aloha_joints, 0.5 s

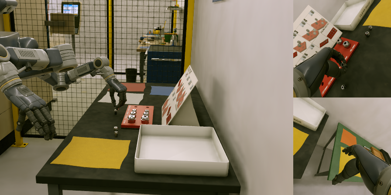R joints -19 106 69 122 -77 -98 -85, 359 -393 213, 0 0 -100, 96 -28 0, 96, tips 15 -12 123, 21 106 124, 4 106 125, -13 107 122, -28 104 102. L joints 73 62 -67 99 70 -78 -11, 493 313 82, 0 0 -100, -90 45 0, 11, tips 15 -33 124, 24 -61 125, 6 -58 125, -10 -43 55, -22 -41 51. Torso joints 537. Base. Camera 721 -1202 554, -5 96 -27, 100 6 2
[1.267, 1.079, -1.174, 1.733, 1.227, -1.363, -0.184, 0.12, 0.015, -0.033, 0.124, 0.024, -0.061, 0.125, 0.006, -0.058, 0.125, -0.010, -0.043, 0.055, -0.022, -0.041, 0.051, -0.334, 1.843, 1.199, 2.121, -1.343, -1.706, -1.487, 1.00, 0.015, -0.012, 0.123, 0.021, 0.106, 0.124, 0.004, 0.106, 0.125, -0.013, 0.107, 0.122, -0.028, 0.104, 0.102, 0.537, 0.000, 0.000, 0.000]

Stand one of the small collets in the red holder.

[1.233, 1.149, -1.101, 1.421, 1.330, -1.336, -0.445, 0.00, 0.016, -0.045, 0.121, 0.023, -0.054, 0.123, 0.006, -0.053, 0.123, -0.010, -0.043, 0.055, -0.022, -0.041, 0.051, -0.334, 1.842, 1.200, 2.121, -1.341, -1.705, -1.487, 1.00, 0.015, -0.012, 0.123, 0.021, 0.106, 0.124, 0.004, 0.106, 0.125, -0.013, 0.107, 0.122, -0.028, 0.104, 0.102, 0.537, 0.000, 0.000, 0.000]
